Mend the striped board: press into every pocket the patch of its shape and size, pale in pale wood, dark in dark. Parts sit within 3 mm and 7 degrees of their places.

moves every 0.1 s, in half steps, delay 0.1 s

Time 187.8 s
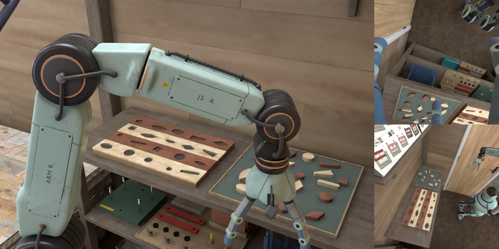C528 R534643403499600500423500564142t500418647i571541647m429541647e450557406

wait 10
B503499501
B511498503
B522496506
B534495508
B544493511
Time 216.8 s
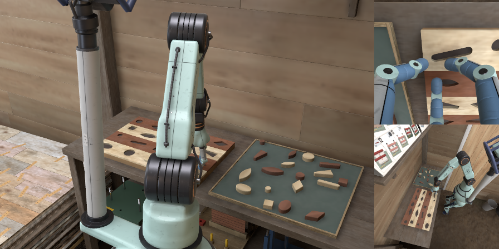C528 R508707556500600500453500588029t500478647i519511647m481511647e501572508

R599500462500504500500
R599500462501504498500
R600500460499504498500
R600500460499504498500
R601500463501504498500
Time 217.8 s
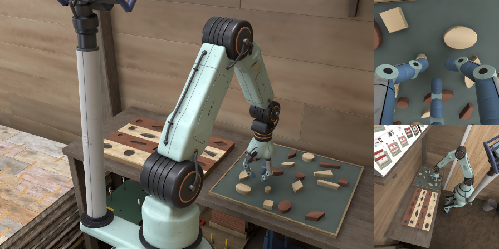C528 R560707536499600500460500591029t500478647i519511647m481511647e524575499

R525502490
hold
R500500500
hold
R500504500
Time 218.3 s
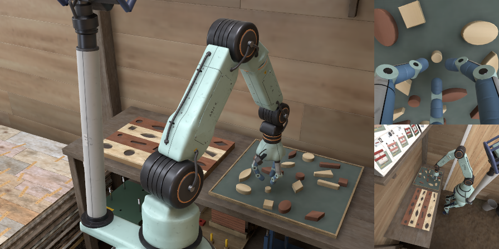C528 R563708534500600499460501592029t500478647i519511647m481511647e526575499

R500522500
R500542500
R500546500
R500534500
R500524500
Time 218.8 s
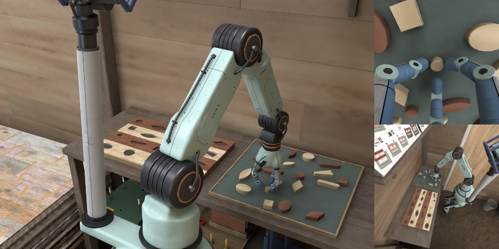C528 R563716534500600499460501592029t500478647i519511647m481511647e530580502

R500516500
R500508500
hold
hold
Rt500506500i496497500m504497500
hold
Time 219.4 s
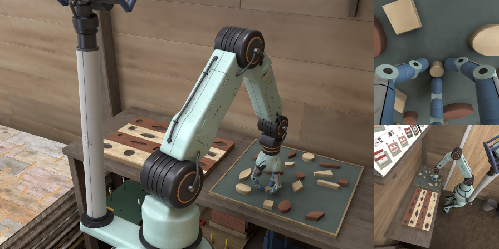C528 R563719534500600499460501592027t500479647i518511647m481511647e531581503

Rt500506500i495497500m504497500
Rt500505500i495498500m505498500
Rt500501500i499500500m503499500
Rt500504498i495497498m505498498
R500498500i495497497m505497497
R500484500
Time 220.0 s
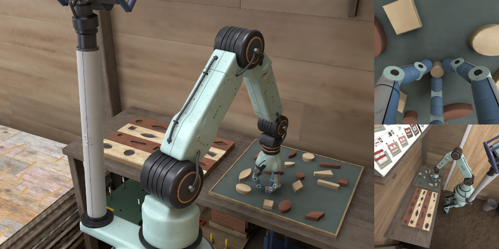C528 R563719534500600499460501592018t500484647i515508647m485509647e531581503

R498468501
R484460506
R466458512500498500500m504498498
R442466522500496500500
R422476529500494500500
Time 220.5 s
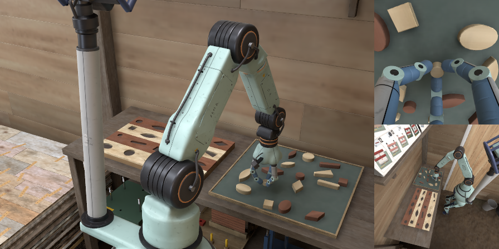C528 R558709536501600499459501591017t500485647i515508647m485509647e523574500

R408488535499494502500
R399496537499494502500
R394500540499494502500
R394500540500494500500
R396500541502494501500
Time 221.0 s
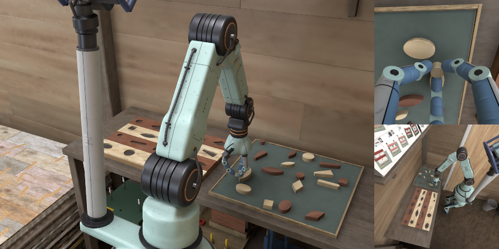C528 R532707546501600499454502589017t500485647i515508647m485509647e510572504

R394500540501494502500
R395500538499494502500
R395502538499494502500
R394502540501492502500
R394500540501494502500
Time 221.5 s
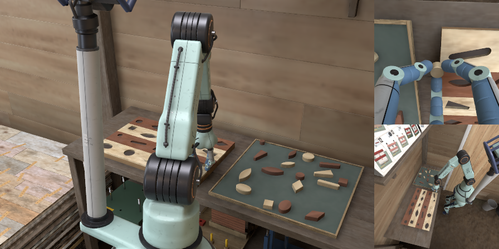C528 R504707556501600499449502586017t500485647i515508647m485509647e497572509

R392500540499494502500
R398500539499494502500
R419500530501494502500
R445500520501496502500
R473500509
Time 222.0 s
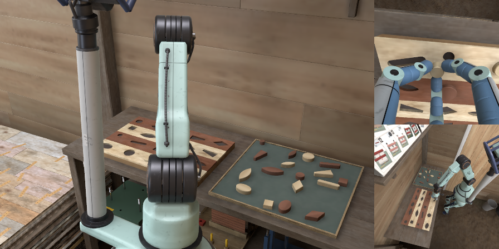C528 R478707566501600499444501583017t500485647i515508647m485509647e486575514

hold
hold
hold
R502514501500498500500
R502528499
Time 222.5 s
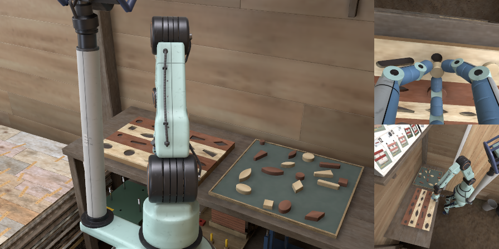C528 R476707567501600499443501582017t500485647i515508647m485509647e486576515

R500530500500498500500
R500526500
R500518500
R500514500
R500510500
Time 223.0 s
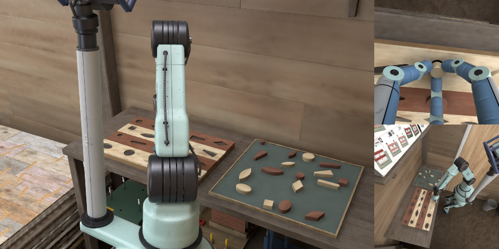C528 R476714567501600499442501582017t500485647i515508647m485509647e485580519

R500508500
hold
hold
Rt500502499i498499499m502499499
Rt500499500i500499500m500499500
Rt500498500i502501500m498501500
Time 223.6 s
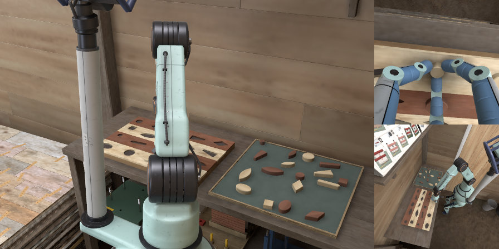C528 R476715567501600499442501582018t500484647i515508646m484509647e485580520

Rt500496500i504502500m496502500
Rt500496500
Rm497502500
Ri502502501
Rt500498501i502502501m498502501
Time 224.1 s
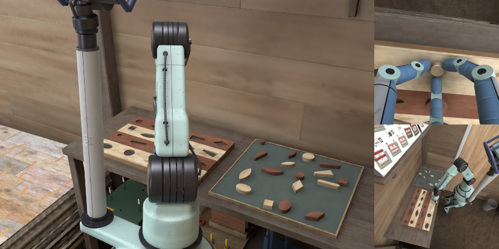C528 R476715567501600499442501582025t500481646i517510646m481511646e485580520

R500496500t500498501
R500488500t500497501i503502501
R499484496t500498500i501500500m501499500
R496484491t500500499i499500500
R493490486
R489498478
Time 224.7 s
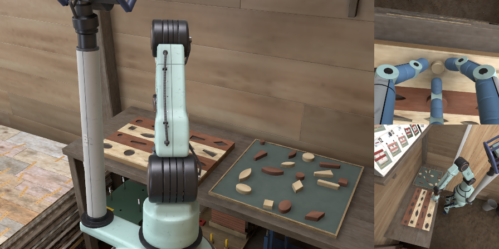C528 R476712565501600499442501582028t500478647i519511647m481511647e485577517

R489504478
R493508488
R499510498
R500508500
R501508498
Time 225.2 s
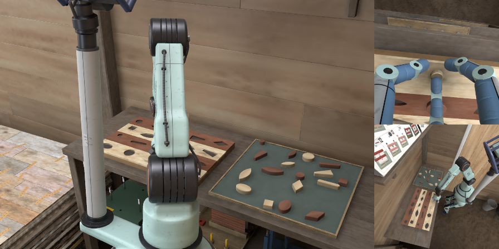C528 R474713562501600499442501582026t500479646i518511647m482510646e484577517

Rm499501501
hold
hold
R505492497t500492501i507504500m490506502
R514478495m489507502
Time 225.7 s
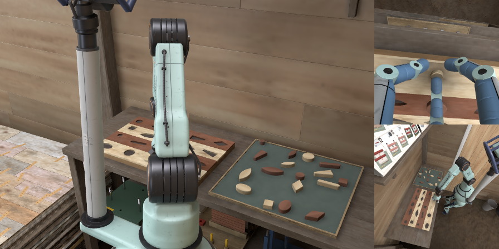C528 R475713562501600500442501582030t500477646i519512647m480511646e485577516

R536472495m492505501
R560474491500502500500t500498500m498501500
R585484485m501499499
R597492485500502500500
R604496484
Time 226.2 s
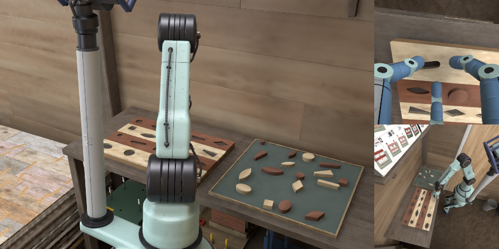C528 R492707559500600500443500582043t500471647i525515647m474515647e494573510

R604498482499502498500
R604500482499502498500
R604500484501502498500
R606500483
R604500482500502500500
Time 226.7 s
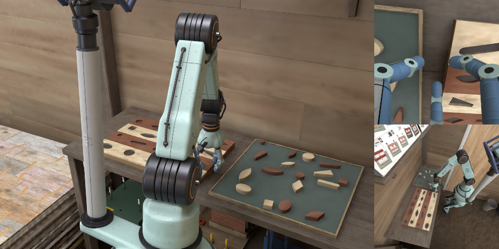C528 R521707554500600500444500583043t500471647i525515647m474515646e506573507

R606500483
R606500483499502498500
R604500484
R604500482501502498500
R606500483501502498500
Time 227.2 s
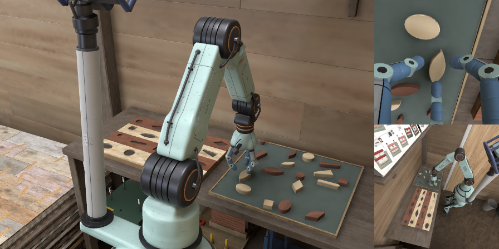C528 R549707550500600500446500584043t500471647i525515647m474515646e519576505

R602500482499502498500
R602500484
R604500484501502498500
R604500482
R607500481500502500500
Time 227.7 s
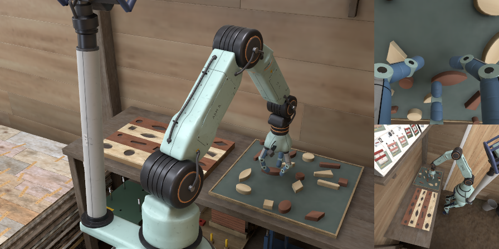C528 R577707545500600500447500585043t500471647i525515647m474515646e533582503

R606500483
R606500485501502498500
R604500484
R600502481501502498500
R585514485
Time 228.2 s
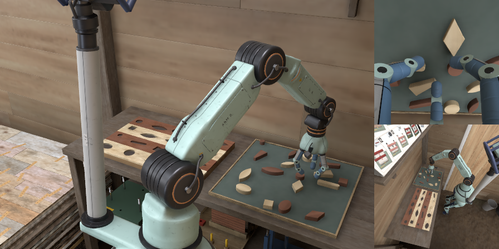C528 R606707540499600500449500586043t500471647i525515647m474515646e547594501

R569524489500502500500
R543530493
R524532496
R509534498
R502532501
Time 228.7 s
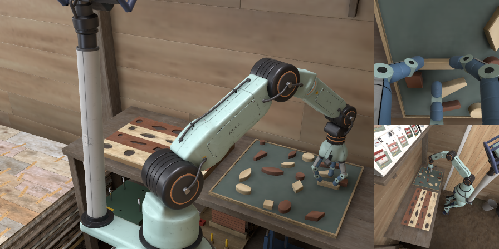C528 R617715538499600500449500586043t500471647i525515647m474515646e555605501

R500526500
R500518500
hold
hold
hold
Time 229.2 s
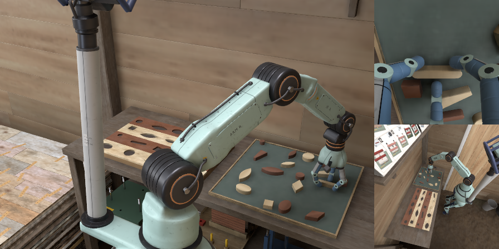C528 R617719538499600500449500586043t500471647i525515647m474515646e556607502

Rt500513500i489493500m510494500
hold
Rt500509499i490494499m510494500
Rt500505499m505497500
Rm502499499
Rt500504498i496498498m504498497
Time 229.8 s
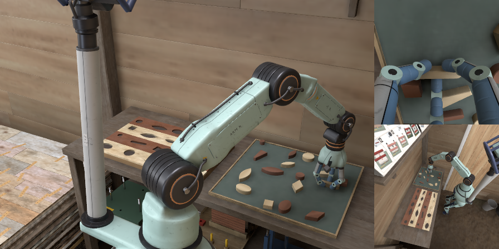C528 R617719538499600500449500586020t500483647i515508647m483510648e556607502

R500492500m505497497
R500476500t500503499i496499498m506496497
R489462501m505497498
R474458503i497501500
R454460509500498500500m505496498
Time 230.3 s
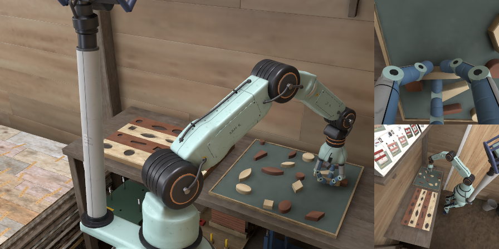C528 R615713539499600500449500586017t500486646i513506645m483510647e553601501

R435470512498496499500i497502500
R415480515498494499500
R402492517500494500500
R396498518499496502500t500502499i497499498m505497498
R394500517499496502500
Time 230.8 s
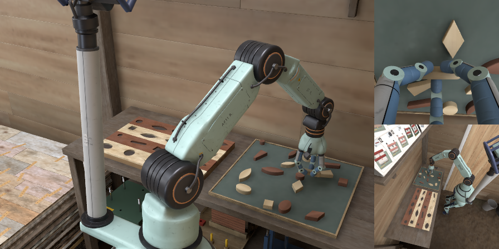C528 R594707542500600500446501584017t500486646i513507646m482510647e539587502

R394500517499494502500
R393500519499494502500
R396500518499496502500
R396502518499496502500
R396500518501496502500
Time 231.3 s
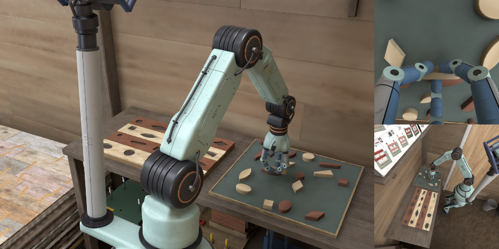C528 R565707547500600499442501582016t500486646i512506645m482510647e526579504

R395500520501494502500
R396500518500494500500
R394500517500494500500
R396500518499496502500
R394500517499496502500
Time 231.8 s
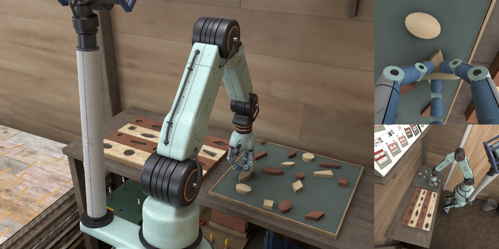C528 R534707552501600499438501578016t500486646i512506645m482510647e512574506

R396500518499494502500
R395500520501494502500
R396500518501496502500i498501500
R396500518499496502500
R407500515499496502500
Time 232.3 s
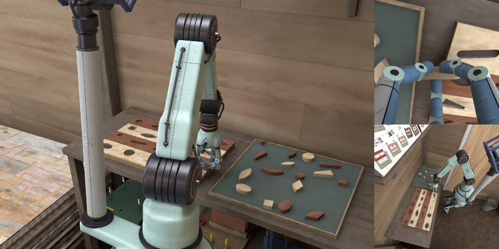C528 R508707557501600500435501576016t500486646i512506645m482510647e499572509

R431500511499496502500
R459500508
R484500504501498502500
R498500501
hold
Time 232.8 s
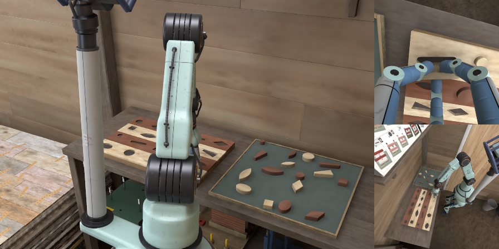C528 R495707559500600500433500574016t500486646i513506646m482510647e495573510

hold
R499514498500504500500
R499526498500506500500
R498528499500504500500
R500524500
